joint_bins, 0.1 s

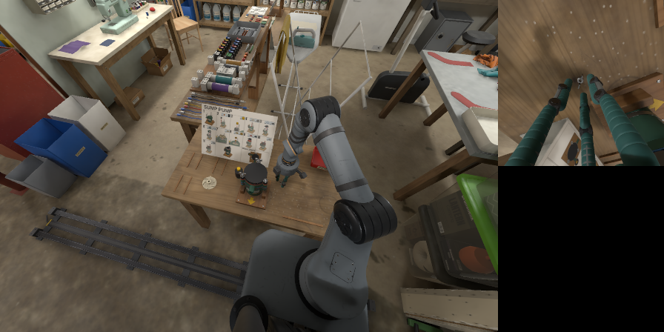R joints 18 -49 65 106 -3 10 -77, 504 129 39, 0 0 -100, -96 -29 0, 37. Torso joints 915. Base. Head 15 57. Camera 8 186 915, 52 14 -84, 25 -97 0

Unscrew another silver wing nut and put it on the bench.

127 130 116 132 129 139 137 90 128 128 128 128 128 128
